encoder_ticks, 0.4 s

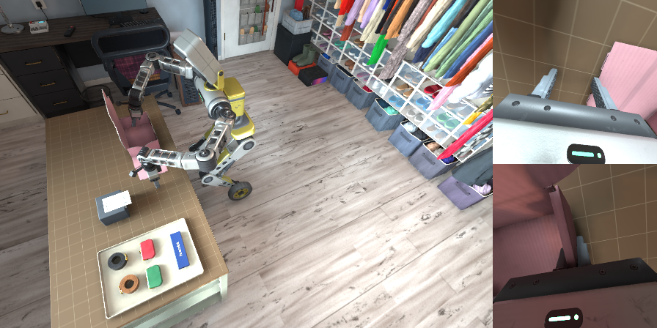R joints 96 41 -101 102 -105 71 -118, 512 -158 22, 34 2 -94, 6 -100 0, 9. L joints 100 55 -106 94 95 -81 41, 472 298 13, 1 0 -100, 6 -100 0, 65. Torso joints 224. Base. Camera 389 1099 1104, -29 -53 -80, -91 41 6
3136,2514,896,3213,855,2861,703,9,3181,2676,837,3117,3125,1127,2516,65,224,0,0,2048

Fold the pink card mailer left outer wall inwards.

3123,2516,887,3213,836,2845,710,9,3200,2657,854,3109,3142,1092,2517,65,224,0,0,2048
